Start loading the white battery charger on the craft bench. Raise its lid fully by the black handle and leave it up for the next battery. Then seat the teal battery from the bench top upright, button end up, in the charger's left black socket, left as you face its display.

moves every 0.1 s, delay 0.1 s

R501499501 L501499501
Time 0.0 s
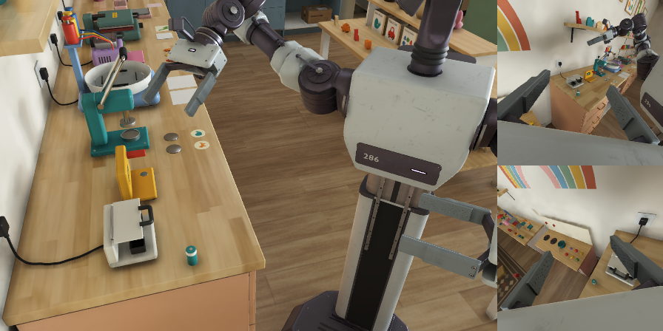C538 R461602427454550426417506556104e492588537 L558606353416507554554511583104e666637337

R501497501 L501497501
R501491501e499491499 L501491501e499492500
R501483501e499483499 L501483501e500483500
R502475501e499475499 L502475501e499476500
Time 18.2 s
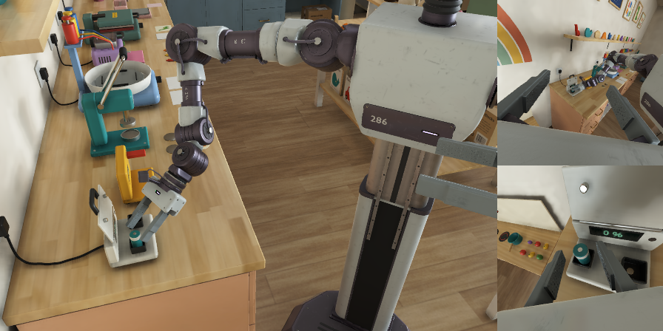C538 R431690429441559445432500573057e466597510 L558581353416507554554511583104e666612337

R512465510500500500540
R509469508500500500536
R506476505
R504483503e504488508
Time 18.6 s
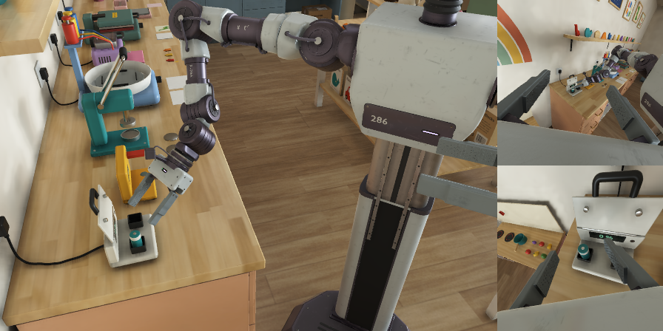C538 R435679432441560445432500573086e468588514 L558581353416507554554511583104e666612337

R503489502e504495508
Re502499505
hold
hold
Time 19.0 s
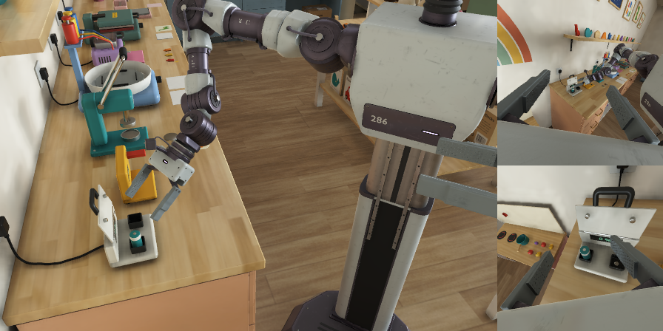C538 R436674433441560445432500573104e470585517 L558581353416507554554511583104e666612337

hold
hold
hold
hold
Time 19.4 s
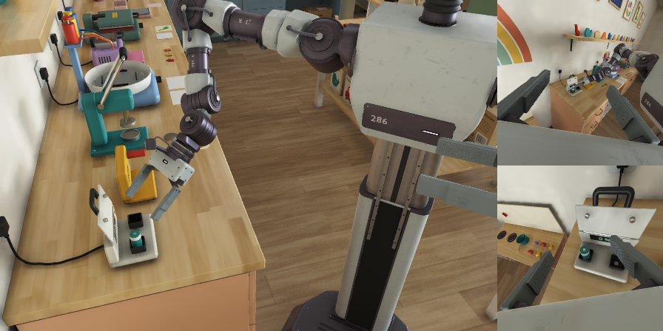C538 R436674433441560445432500573104e470585517 L558581353416507554554511583104e666612337

hold
hold
hold
hold
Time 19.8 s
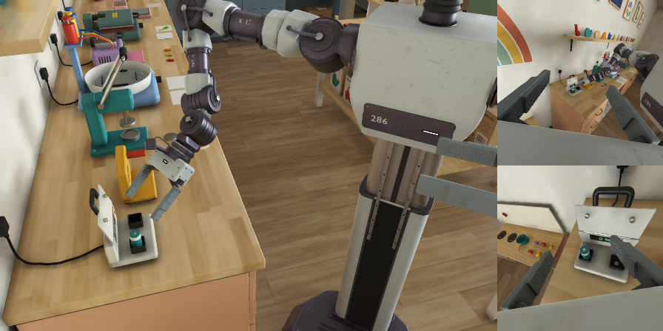C538 R436674433441559445432500573104e470585517 L558581353416507554554511583104e666612337

done
